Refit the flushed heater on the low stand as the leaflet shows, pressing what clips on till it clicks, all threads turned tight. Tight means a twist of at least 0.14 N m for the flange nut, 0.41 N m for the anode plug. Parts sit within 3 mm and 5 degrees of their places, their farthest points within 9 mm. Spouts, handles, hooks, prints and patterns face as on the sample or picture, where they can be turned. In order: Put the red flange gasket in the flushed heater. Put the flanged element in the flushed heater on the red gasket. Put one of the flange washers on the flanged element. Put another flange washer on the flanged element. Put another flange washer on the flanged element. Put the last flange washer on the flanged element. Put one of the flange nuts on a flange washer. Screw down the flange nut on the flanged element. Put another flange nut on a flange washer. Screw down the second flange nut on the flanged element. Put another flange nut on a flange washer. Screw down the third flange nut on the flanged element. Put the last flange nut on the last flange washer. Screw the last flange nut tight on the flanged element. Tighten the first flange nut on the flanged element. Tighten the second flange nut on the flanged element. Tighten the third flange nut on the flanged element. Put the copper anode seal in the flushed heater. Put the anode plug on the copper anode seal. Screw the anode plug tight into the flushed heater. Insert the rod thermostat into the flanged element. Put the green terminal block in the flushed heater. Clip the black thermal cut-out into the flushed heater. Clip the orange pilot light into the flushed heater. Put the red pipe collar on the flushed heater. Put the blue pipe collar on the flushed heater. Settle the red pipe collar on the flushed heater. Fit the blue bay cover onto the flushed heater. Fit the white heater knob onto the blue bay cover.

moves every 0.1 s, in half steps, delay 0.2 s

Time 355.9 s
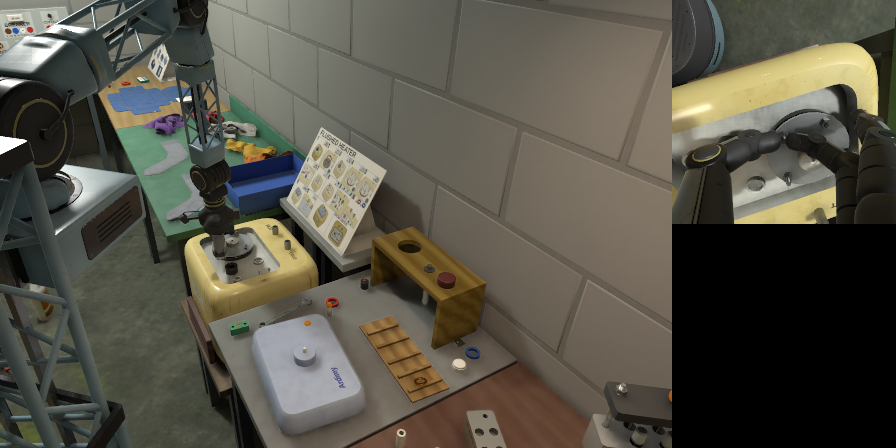C532 R416713561496599513481486597005t500484659i530595676m500512661r470596676e405533530

R495510496500442500500t500498500m500501500e724536404
R495508496498444501500t500495500m500504500e726544392
R496506497501444502500t500495500m500504500
R496504500501442502500t500497500
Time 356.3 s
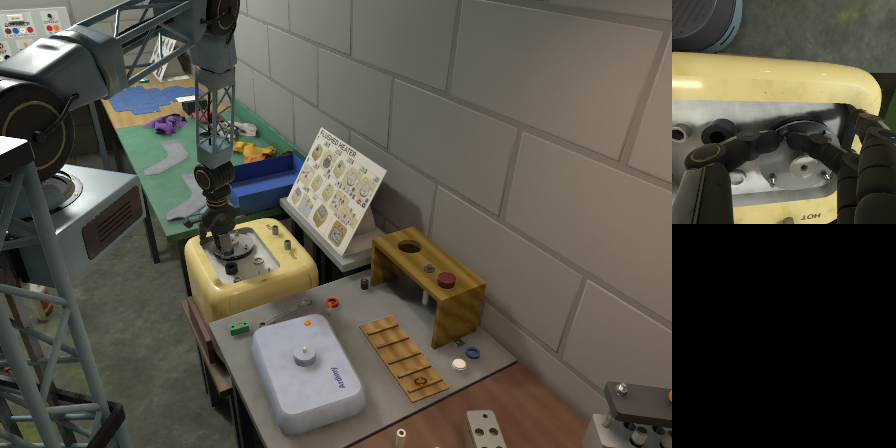C532 R416713561493599511447487584008t500483658i530595676m500514661r470596676e424535525

R496504500501438502500t500499500m500501500
R496506500500438500500t500501500i500508496r500508496e664566387
R497506499500448500500t500505500i500529481m500496499r500528481e646568392
R497506499500470500500t500506500i500528481m500494499
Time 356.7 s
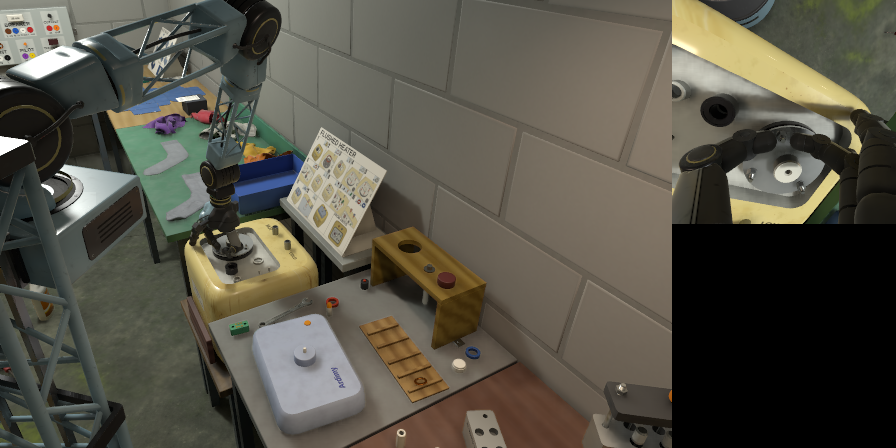C532 R417713561488599508417486554015t500479658i530595676m500517661r470596676e444543515

Ri500520485m500494499
Rt500505500m500498500
Rt500501500m500500499
Rt500504497i500499501m500493496r500499501
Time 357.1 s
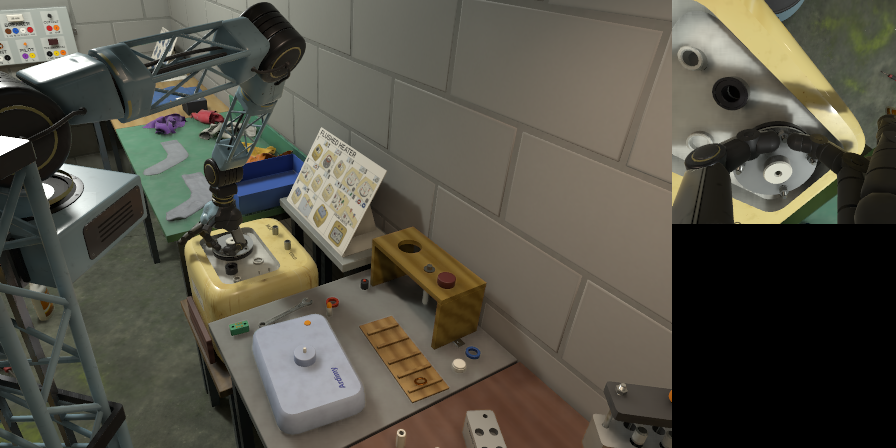C532 R417713561486599505406486532007t500484658i530622659m500513661r470622659e454550509

Rt500511492i500494505m500480488r500494505
Rt500518487i500493506m500470478r500493506
Rt500522484i500492506m500465473r500492506
Rt500523483i500492506m500464472r500492506
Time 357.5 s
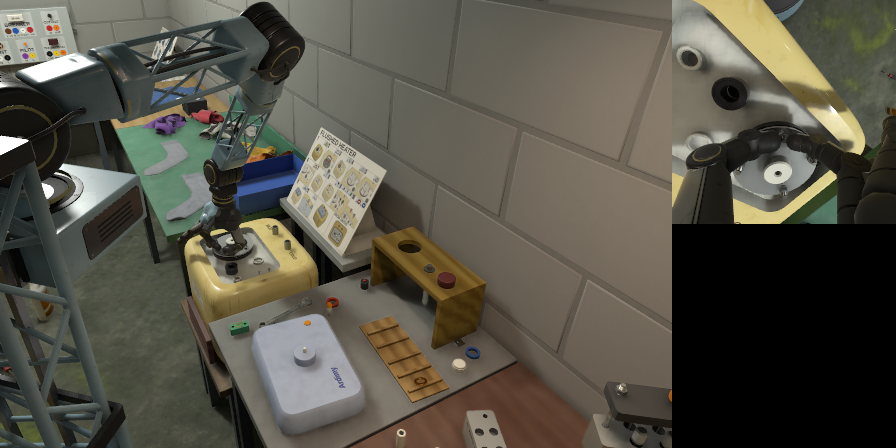C532 R417713561486599505407486533006t500484658i530623658m500513660r470623659e454550509

Ri500492506r500492506
R496506500t500524482i500492505m500464471r500492505
Ri500492505r500492505
Ri500492505r500492505
